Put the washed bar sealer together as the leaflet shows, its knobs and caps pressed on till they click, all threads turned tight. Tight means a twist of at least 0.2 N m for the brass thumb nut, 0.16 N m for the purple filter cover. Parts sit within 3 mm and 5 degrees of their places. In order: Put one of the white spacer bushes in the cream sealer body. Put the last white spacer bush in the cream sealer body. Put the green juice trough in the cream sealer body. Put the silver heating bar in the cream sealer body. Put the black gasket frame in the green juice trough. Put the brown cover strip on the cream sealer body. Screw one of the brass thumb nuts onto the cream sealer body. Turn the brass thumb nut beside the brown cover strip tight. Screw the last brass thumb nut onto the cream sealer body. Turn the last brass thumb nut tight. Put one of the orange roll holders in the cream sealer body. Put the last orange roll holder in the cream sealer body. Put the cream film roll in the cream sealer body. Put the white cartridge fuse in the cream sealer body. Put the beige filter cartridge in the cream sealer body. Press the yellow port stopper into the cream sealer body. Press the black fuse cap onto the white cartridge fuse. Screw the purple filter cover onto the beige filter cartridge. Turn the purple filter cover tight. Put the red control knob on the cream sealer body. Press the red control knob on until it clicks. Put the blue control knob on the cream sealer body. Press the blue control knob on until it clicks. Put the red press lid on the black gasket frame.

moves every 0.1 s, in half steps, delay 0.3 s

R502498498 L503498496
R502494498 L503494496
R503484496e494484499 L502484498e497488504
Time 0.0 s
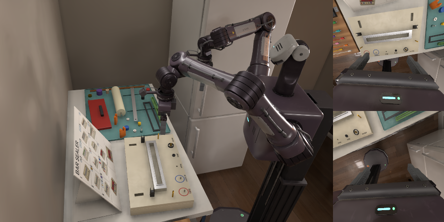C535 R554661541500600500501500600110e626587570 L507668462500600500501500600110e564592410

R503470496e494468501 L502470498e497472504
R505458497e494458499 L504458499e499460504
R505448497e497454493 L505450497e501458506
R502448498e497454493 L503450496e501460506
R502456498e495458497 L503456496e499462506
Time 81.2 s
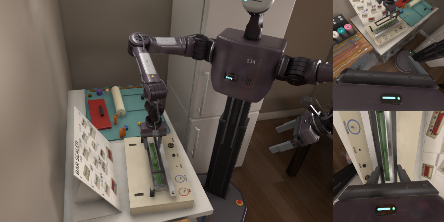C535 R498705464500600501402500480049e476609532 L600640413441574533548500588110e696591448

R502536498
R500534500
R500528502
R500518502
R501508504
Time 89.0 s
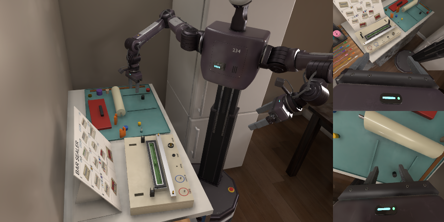C535 R462711602500600500432500573058e510610648 L590640441441574533548500588110e686591475

R500512622502530500500e498436489
R499512618502528500500e479440482
R498514600500524502500e484472489
R500514580500520502500e496502499
R502516553500514500500e497516504
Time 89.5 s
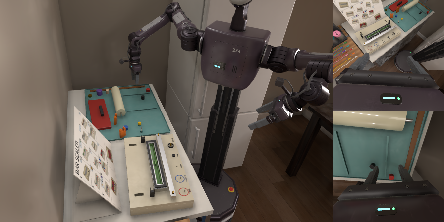C535 R460714640500600500458500591058e518600650 L590639441441574532548500588110e686591475

R502516533500508500500
R501514515
R501510504
hold
hold
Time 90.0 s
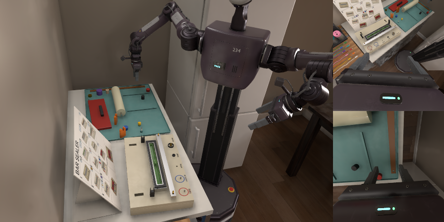C535 R459719656500600499472501596058e516599649 L590639441441574532548500588110e686591475

hold
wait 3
R504500501
hold
R504500501
hold
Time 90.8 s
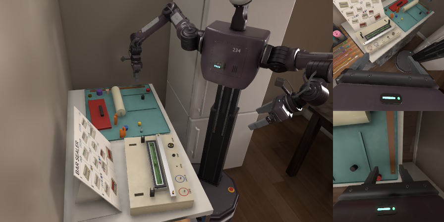C535 R459720656500600500471500596058e515600649 L590639441441574532548500588110e686591475

hold
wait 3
R472500496500500500460
R440502492500500500460
R413504487500500500460
R401506484
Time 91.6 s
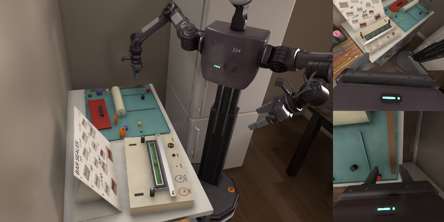C535 R459720656500600500472500596058e515600649 L590639441441574532548500588110e686591475

R405510485502502500460
R417514487502502500472
R446520493
R474528497
R494534501
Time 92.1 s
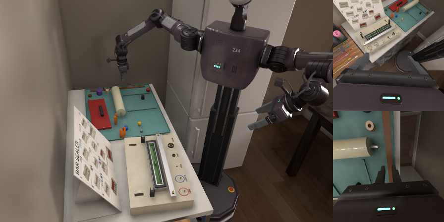C535 R434723652501600500472500596018e497607641 L589640441441574533548500588110e686591475

R502540502
R502542500
R500538500
R498524502e501534496
R502514500e515540507
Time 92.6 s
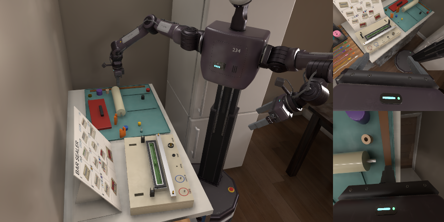C535 R428732652500600500472500596000e487615634 L590639441441574532548500588110e686591475

R508508500e513524507
Re504510503
R509502498
R506502491
R507502487
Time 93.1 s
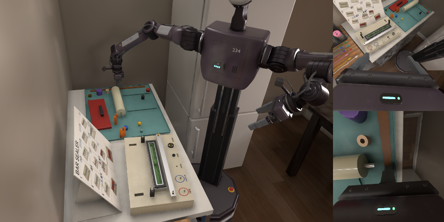C535 R428737651500600500472500596000e487623633 L590639441441574532548500588110e686591475

R507502487
R506502489
R506498489
R505488495
R502476500
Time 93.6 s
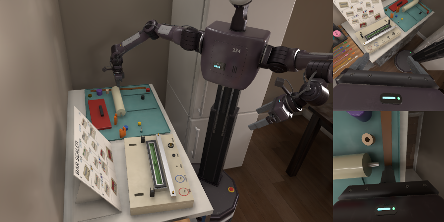C535 R429737649500600500472500596000e488623634 L590640441441574532548500588110e686591475

R503480505
hold
hold
hold
R500498500500500500531
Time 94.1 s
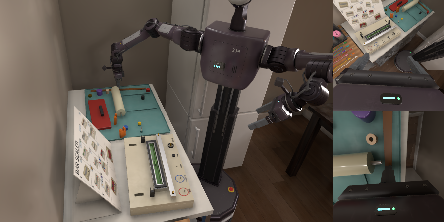C535 R429734648500600500472500596000e490621636 L590639441441574532548500588110e686591475

hold
hold
R504498501
hold
hold
